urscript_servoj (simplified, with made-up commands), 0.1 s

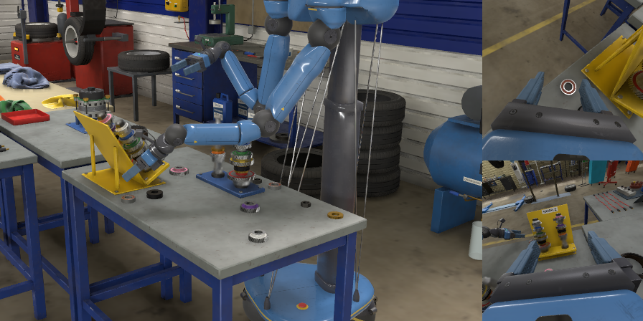R joints 49 3 141 61 -92 148, 460 -357 393, 91 28 -31, 30 -95 0, 94. L joints -1 28 65 27 -52 142, 749 124 117, 64 -37 -67, -50 -87 0, 70. Torso joints 704. Base. Camera 1038 2216 815, -30 -91 -30, -95 31 1
right: servoj([0.8571, 0.0477, 2.4682, 1.0589, -1.6010, 2.5750])
right: rq_move(0)
left: servoj([-0.0164, 0.4973, 1.1282, 0.4742, -0.9109, 2.4853])
left: rq_move(66)
set_torso([0.704])
set_base([0.000, 0.000, 0.0000])

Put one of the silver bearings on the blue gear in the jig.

right: servoj([0.8535, 0.0440, 2.4787, 1.0551, -1.6014, 2.5794])
left: servoj([-0.0117, 0.4929, 1.1356, 0.4803, -0.9142, 2.4806])
set_base([0.004, -0.003, -0.0370])
